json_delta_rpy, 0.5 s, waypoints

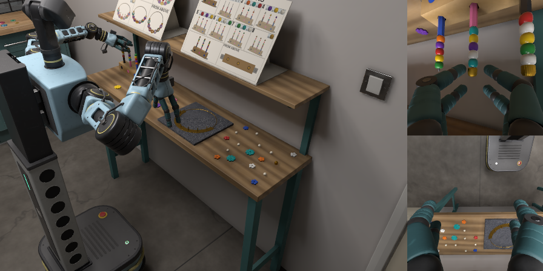R 251 -349 1072, 0 0 -100, 0 100 0, 112, tips 19 -66 131, 19 66 131, -19 66 131, -19 -66 131. L 635 486 971, 80 -35 -49, 40 91 0, 25, tips 18 20 131, 19 -21 131, -19 -21 131, -19 21 131. Base. Camera -330 -1190 1706, 55 60 -58, 74 -67 1

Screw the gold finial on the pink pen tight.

{"right": {"position": {"x": -0.3, "y": -0.5, "z": -0.1}, "rotation": {"roll": 0.0, "pitch": -0.1, "yaw": 0.0}, "middle": {"middle_x": 0.0, "middle_y": -0.1, "middle_z": 0.0}, "ring": {"ring_x": 0.0, "ring_y": 0.1, "ring_z": 0.0}}, "left": {"position": {"x": -2.5, "y": -2.0, "z": 2.4}, "rotation": {"roll": -0.6, "pitch": -0.9, "yaw": 39.0}, "index": {"index_x": 0.0, "index_y": 0.1, "index_z": 0.0}, "middle": {"middle_x": 0.0, "middle_y": 0.8, "middle_z": -0.2}}, "base": {"forward": 0.0, "left": 0.1, "turn_left": 0.0}}
